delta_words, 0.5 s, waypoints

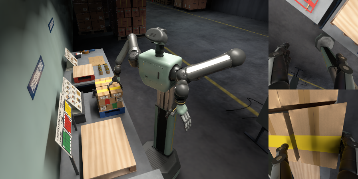R -258 1046 1641, -22 97 -7, 93 23 29, 126, tips 0 -81 142, 23 80 143, 0 80 143, -23 80 143. L 243 753 774, 0 100 0, -73 0 68, 126, tips 0 76 145, 23 -74 147, 0 -74 147, -23 -74 147. Base. Camera 1364, -2 55 84, 100 3 0

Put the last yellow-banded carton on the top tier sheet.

R left 11 down 1 near 5 tipaway 0t500499500i500500500m500500500r500500500 L right 0
